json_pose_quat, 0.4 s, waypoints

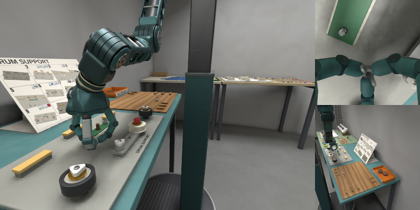R 106 449 27, 0 -1 -100, -100 -4 0, 10, tips 0 -13 136, 13 7 136, -11 6 135. Base. Camera -167 720 234, 33 -90 -28, -94 -34 -1
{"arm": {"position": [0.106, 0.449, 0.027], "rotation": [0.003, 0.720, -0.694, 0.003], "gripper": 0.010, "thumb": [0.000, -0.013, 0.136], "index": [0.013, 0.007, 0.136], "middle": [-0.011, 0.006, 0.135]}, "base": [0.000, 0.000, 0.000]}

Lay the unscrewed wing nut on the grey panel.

{"arm": {"position": [0.106, 0.448, 0.000], "rotation": [0.001, 0.720, -0.694, 0.000], "gripper": 0.000, "thumb": [0.000, -0.008, 0.133], "index": [0.004, 0.002, 0.130], "middle": [-0.005, 0.003, 0.132]}}
